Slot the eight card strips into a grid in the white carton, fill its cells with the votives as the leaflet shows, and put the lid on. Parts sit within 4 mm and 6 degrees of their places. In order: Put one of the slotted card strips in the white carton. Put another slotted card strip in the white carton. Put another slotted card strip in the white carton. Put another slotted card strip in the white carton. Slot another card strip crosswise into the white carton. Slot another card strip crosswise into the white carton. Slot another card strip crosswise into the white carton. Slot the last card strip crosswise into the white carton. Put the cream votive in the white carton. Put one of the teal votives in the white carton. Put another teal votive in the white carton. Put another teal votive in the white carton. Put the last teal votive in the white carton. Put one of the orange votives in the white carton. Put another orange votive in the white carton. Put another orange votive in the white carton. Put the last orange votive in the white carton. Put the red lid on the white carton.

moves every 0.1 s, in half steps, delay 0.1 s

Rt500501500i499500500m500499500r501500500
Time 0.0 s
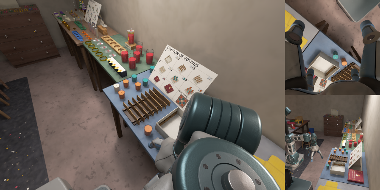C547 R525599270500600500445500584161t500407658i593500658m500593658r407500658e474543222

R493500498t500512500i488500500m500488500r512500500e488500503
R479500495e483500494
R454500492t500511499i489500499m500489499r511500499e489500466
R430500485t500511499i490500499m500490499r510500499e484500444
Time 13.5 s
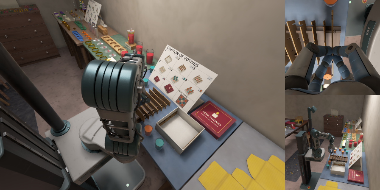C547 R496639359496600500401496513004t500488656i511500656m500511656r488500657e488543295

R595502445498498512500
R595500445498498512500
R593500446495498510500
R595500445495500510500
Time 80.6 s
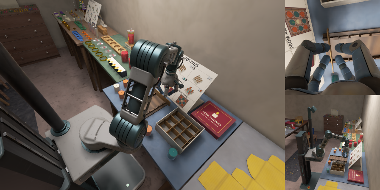C547 R542644393501600500402501522025t500478658i521500657m500522657r479500657e508550336

R483512534502494499500
R493506514
hold
hold
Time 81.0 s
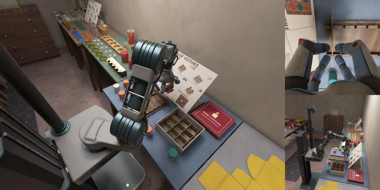C547 R539647401501600500401501514025t500478658i521500657m500522657r479500657e508553342

hold
R500500500
hold
R500506500
R502518499
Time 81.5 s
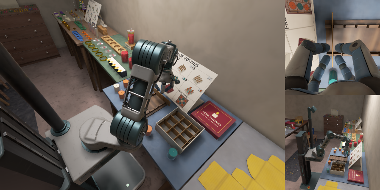C547 R539647402501600500401501514025t500478658i521500657m500522657r479500657e509553342

R502532499498498501500
R500540500
R500540500
R500532500
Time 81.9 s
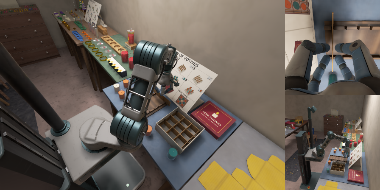C547 R539653402500600499401500514025t500478658i521500657m500522657r479500657e510555344

R500518500
R500508500501500502500
hold
hold
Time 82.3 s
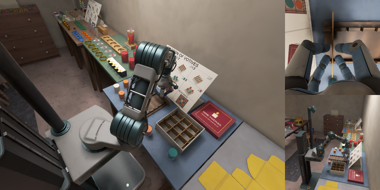C547 R539657402500600500401500513025t500478658i521500657m500522657r479500657e511556346

hold
Rt500505500i496500500m500495500r504500500
hold
Rt500505500i496500500m500495500r504500500
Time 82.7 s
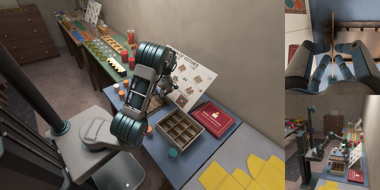C547 R539657402499600500401500514020t500481658i520500657m500520657r480500657e511556346

Rt500505500i496500500m500495500r504500500
Rt500505500i496500500m500495500r504500500
Rt500505500i496500500m500495500r504500500
Rt500501500i495500500m500499500r504500500
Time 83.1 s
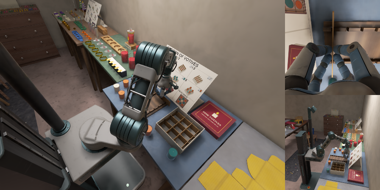C547 R539657402499600500401500514009t500487658i515500658m500514658r485500657e511556346

Ri501500500r505500500
Rt500505498i495500498m500494497r504500498
Rt500511494i487500492m500485492r512500493
Rt500516491i478500487m500477487r519500488
Rt500516491i478500487m500477486r520500487
R500492500
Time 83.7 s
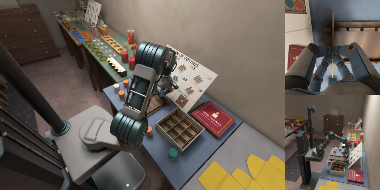C547 R539658402499600500401500513004t500489657i512500657m500512657r488500657e511556346

R500480500
R500460500t500514492
R500442500
R500432496500504500500
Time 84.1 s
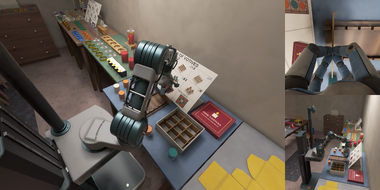C547 R539652402500600500401500514004t500489657i512500657m500512657r489500656e510555345

R502432488500510500500
R505448479500520500500
R505474470498530501500
R507492463498538501500
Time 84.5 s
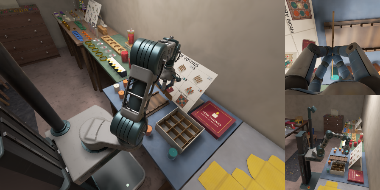C547 R539639399500600500403500524004t500489657i512500657m500512657r489500656e508551339

R508500460500540500500
R508500460500538500500
R508500460498538501500
R508500460498538501500
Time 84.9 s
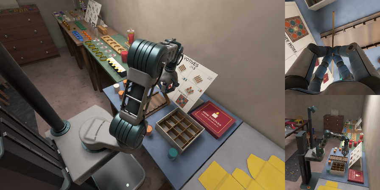C547 R541639390500600500414500550004t500489657i512500657m500512657r489500656e506549333

R505500459500538500500
R506498461500538500500
R506500461500538500500
R508500460500538500500
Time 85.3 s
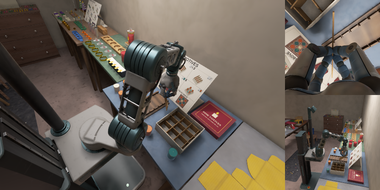C547 R542639382500600500431500573004t500489657i512500657m500512657r489500656e505547327

R508500460500538500500
R508500460498538501500
R508500460498538501500
R506498461500538500500
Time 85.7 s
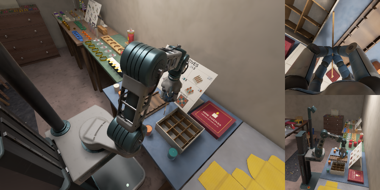C547 R543639373500600500454500589004t500489657i512500657m500512657r489500656e503546321

R506500461500538500500
R508500460500538500500
R508500460500538500500
R507500458501538502500
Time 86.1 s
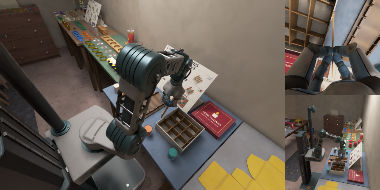C547 R545639365500600500481500598004t500489657i512500657m500512657r489500656e501545316

R507500458501538502500
R506504461498532501500e496502474
R506506467498522501500
R504506477500512500500
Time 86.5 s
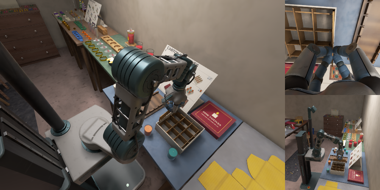C547 R546639356499600500506500600004t500489657i512500657m500512657r489500656e500544310

hold
R499500498
hold
hold
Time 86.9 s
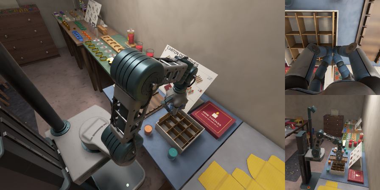C547 R546640354500600500510500600004t500489657i512500657m500512657r489500656e499545308

R500506500
R500514500501498497500
R499522498
R499526498
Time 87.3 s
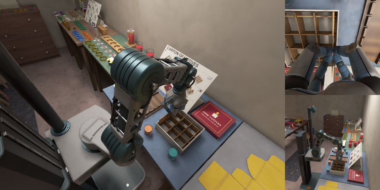C547 R546642354500600501509499600004t500489657i512500657m500512657r489500656e500545308

R500528500
R500528500
R500524500
R500520500
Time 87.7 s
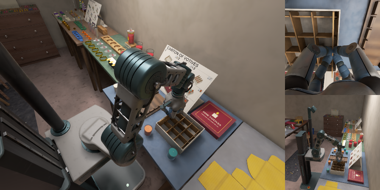C547 R546648354501600501509499600004t500489657i512500657m500512657r489500656e501545310

R500512500
hold
hold
Rt500511495i484500491m501483491r515500491
Rt500504498i495500497m500494497r505500497
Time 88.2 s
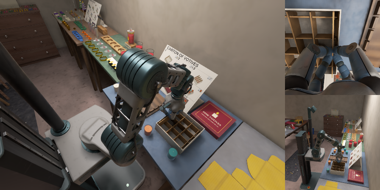C547 R546650354501600501509499600004t500489657i512500657m500512657r489500656e502546311

Rt500499500i501500500m500501500r499500500
Rt500497500i503500500m500503500r497500500
Rt500495500i505500500m500505500r495500500
Rt500491500i508500500m500508500r492500500
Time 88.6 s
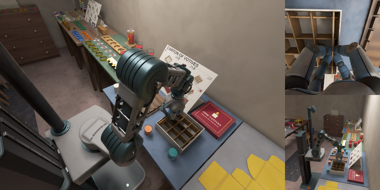C547 R546650354501600501509499600008t500487658i514500657m500514657r486500657e502546311

Ri507500500m500508500r492500500
Rt500496500i502500500m500505500r497500500
Rm500501500
Rt500501500r501500501
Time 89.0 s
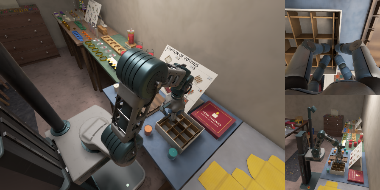C547 R546650354501600501509499600024t500479658i521500657m500521657r479500657e502546311

Ri500500501
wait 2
R500488500t500494500i507500500m500506500r494500500
R495476504t500482500i521500500m500517500r482500500
R480470514t500481500i520500500m500518500r481500500
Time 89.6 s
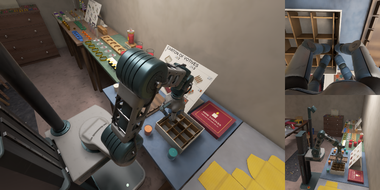C547 R546649354501600501509499600025t500478658i522500658m500522657r478500658e502546311

R460474529i513500500
R438484544
R422494554
R415500562
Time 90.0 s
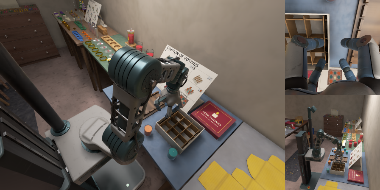C547 R538644360501600501509499600061t500460658i540500658m500539657r460500658e498544310

R413500562m500501500
R413500562499500503500
R413500562
R411500563
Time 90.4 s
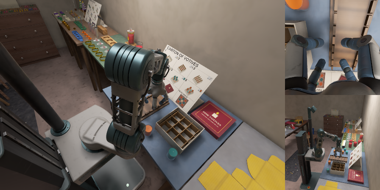C547 R520644373501600500509499600062t500459658i541500658m500540657r460500658e495543315

R410500561
R412500560
R413500562501502502500
R413500562
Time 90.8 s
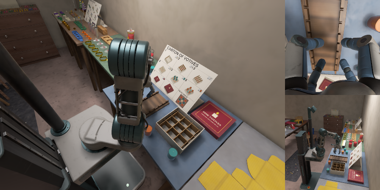C547 R502644387501600500509500600063t500459658i541500658m500541657r460500658e494544324

R413500562
R413500562
R413500562e475516562
R413500562
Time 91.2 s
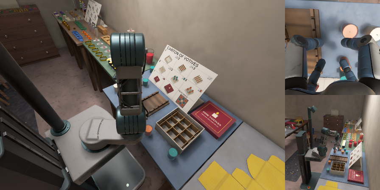C547 R484644400500600500511500599063t500459658i541500658m500541657r460500658e491545337

R414500560
R420502558500500500500
R429504549
R447506536
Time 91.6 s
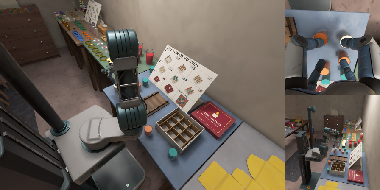C547 R466644414501600499510501599063t500459658i541500658m500541657r460500658e485548351

R468508523
R487506511
hold
hold
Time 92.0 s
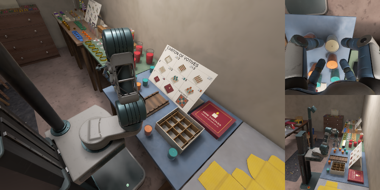C547 R458645419501600499511501599063t500459658i541500658m500541657r460500658e481550358

hold
R502510499
R504524499501500502500
R504536499
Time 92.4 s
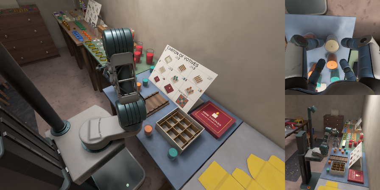C547 R458646419500600500511500599063t500459658i541500658m500541657r460500658e481550358

R504540499
R502538499
R500528500
R500514500
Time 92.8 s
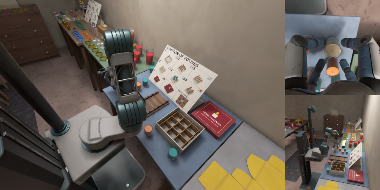C547 R459654419500600500511500599063t500459658i541500658m500541657r460500658e480552361

hold
hold
hold
R500500500t500512500i487500500m500489500r513500500
Rm500488500
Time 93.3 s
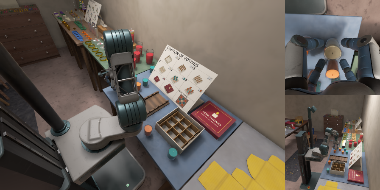C547 R459656419500600500511500599063t500459658i541500658m500541657r460500658e480553361

Rt500508500i492500500m500489500r506500500
Rm500495500r504500500
Rt500504499i494500498m500497499r506500498
Rt500509497i486500495m500490496r514500495
Rt500513494i480500491m500483492r520500491
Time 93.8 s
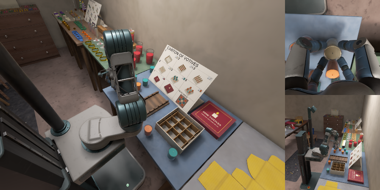C547 R459656419500600500511500599043t500469658i532500658m500531658r470500658e480553361

Ri479500491m500481492r520500491
R500492500
R500480500t500511496
R500460500
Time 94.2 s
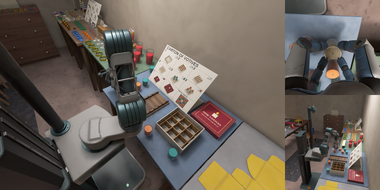C547 R459656419500600500511500599040t500471657i530500658m500530657r471500657e480553361

R500436500
R504420499
R508420493
R524438480
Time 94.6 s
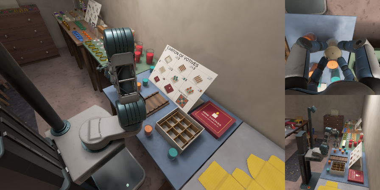C547 R459643419499600500511500599041t500471657i530500658m500530657r471500658e482549357

R546464465
R568486449
R579496439
R586498434
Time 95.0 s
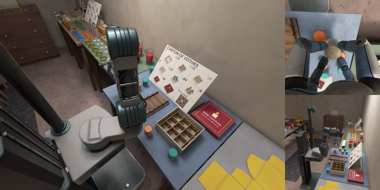C547 R468635412499600500511500599041t500471657i530500658m500530657r471500658e487546346

R587498431
R588500433
R586500434
R586500434
